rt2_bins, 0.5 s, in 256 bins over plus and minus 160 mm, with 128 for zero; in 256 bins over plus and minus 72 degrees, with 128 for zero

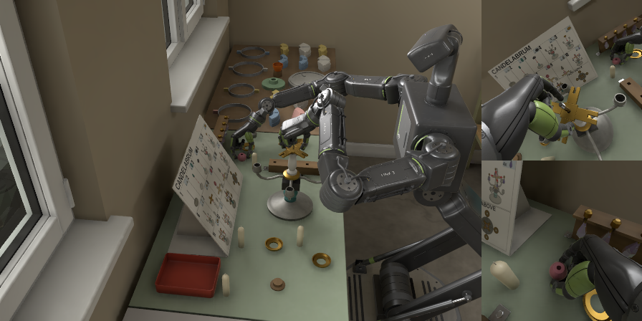R 652 -209 19, -8 49 -87, 99 17 0, 21, tips 15 21 124, 15 72 125, 7 43 74, -10 40 66, -21 39 59. L 446 63 257, 0 -18 -98, -100 2 0, 30, tips 15 -16 124, 15 -76 125, 6 -45 62, -10 -43 56, -22 -42 51. Base. Camera 418 1376 1106, 12 -81 -57, -99 -14 -2

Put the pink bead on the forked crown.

0 128 128 134 128 128 128 246 129 141 125 130 116 125 128 128 126 128 128 126 128 128 126 129 197 112 109 130 110 171 128 128 128 128 127 128 128 129 135 128 130 135 128 130 132 128 128 128
